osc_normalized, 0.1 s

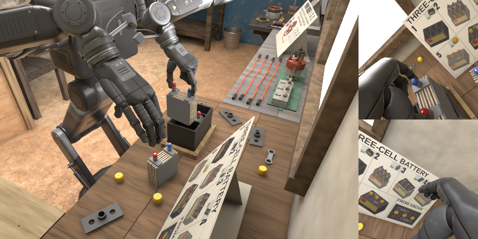R 472 -290 340, 0 0 -100, 100 0 0, 96, tips 15 -12 123, 21 106 124, 4 106 125, -13 107 122, -28 104 102. L 377 2 251, 0 0 -100, -100 -4 0, 46, tips 14 -6 125, 13 -87 125, 6 -45 63, -10 -43 56, -22 -42 51. Base. Camera 780 -587 671, -46 65 -61, 81 58 2

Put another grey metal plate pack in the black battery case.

[0.000, 0.000, 0.000, 0.000, 0.000, 0.000, -1.00, 0.000, 0.000, 0.000, 0.000, 0.000, 0.000, 0.000, 0.000, 0.000, 0.000, 0.000, 0.000, 0.000, 0.000, 0.000, 0.011, 0.021, -0.017, 0.006, 0.001, 0.038, 0.37, 0.000, 0.000, 0.000, 0.000, 0.000, 0.000, 0.000, 0.000, 0.000, 0.000, 0.000, 0.000, 0.000, 0.000, 0.000, 0.000, 0.000, 0.000]
